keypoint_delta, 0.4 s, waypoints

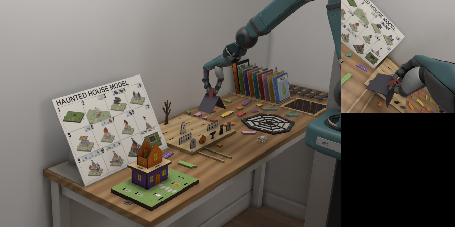R 169 564 1776, 0 100 1, -78 -1 63, 13, tips 15 30 125, 22 58 126, 4 58 126. Base. Camera 1620, 1 35 94, 100 -3 0

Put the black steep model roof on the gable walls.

R500500500490500508510500492t501516496i499491497m500493497 B623500503
